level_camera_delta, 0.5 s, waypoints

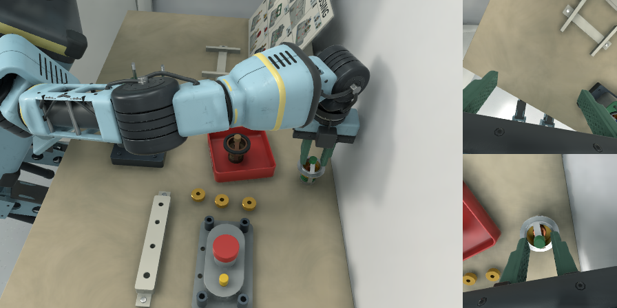R 195 590 521, 0 100 0, 100 0 -9, 30. L -126 428 1005, 0 100 0, 34 0 -94, 110. Base. Camera 661, 4 75 66, 100 -5 0

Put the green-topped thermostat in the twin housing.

R500500500500500500470 L500500500 B500500500
